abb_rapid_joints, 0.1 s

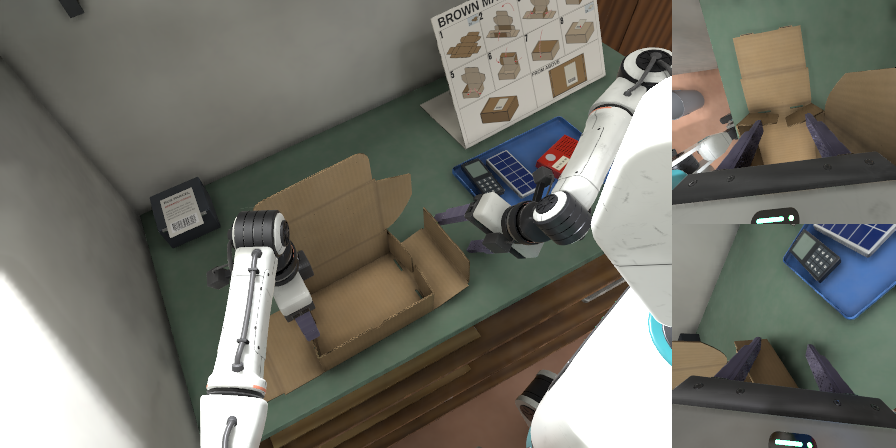R joints 92 36 -97 139 -133 92 -4, 432 -105 50, 64 3 -76, -72 -29 -62, 84. L joints 103 41 -95 87 100 -93 120, 513 223 88, 1 0 -100, 96 -29 1, 79. Torso joints 294. Base. Camera 146 326 833, 50 -30 -81, -67 -72 -15
T_ROB_R: MoveAbsJ [92.1,36.3,-97.1,138.7,-132.8,92.1,-4.4], vmax, fine, tool0;
T_ROB_R: g_MoveTo 83.8;
T_ROB_L: MoveAbsJ [103.0,40.9,-95.0,87.5,99.5,-93.4,119.9], vmax, fine, tool0;
T_ROB_L: g_MoveTo 79.3;
Set_torso [294.1];
Set_base [0.0,0.0,0.0];

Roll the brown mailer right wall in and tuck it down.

T_ROB_R: MoveAbsJ [90.0,29.1,-96.5,136.7,-136.4,98.2,6.4], vmax, fine, tool0;
T_ROB_R: g_MoveTo 83.9;
T_ROB_L: MoveAbsJ [102.4,40.6,-95.3,87.0,99.6,-93.3,119.5], vmax, fine, tool0;
T_ROB_L: g_MoveTo 79.6;
